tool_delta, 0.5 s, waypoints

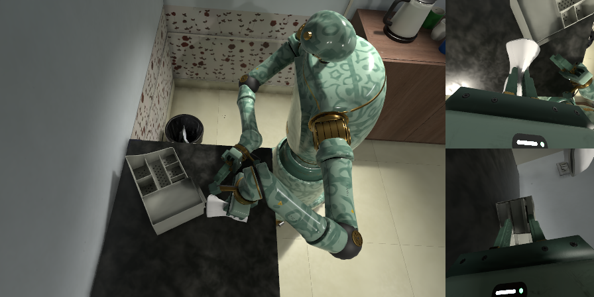R 37 954 439, -62 14 -77, -9 -99 -11, 34. L 63 799 286, -27 96 6, 20 0 98, 10. Camera 1795, 5 86 51, 100 -6 0

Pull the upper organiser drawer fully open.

R482510560500502500495 L500500500500500500495
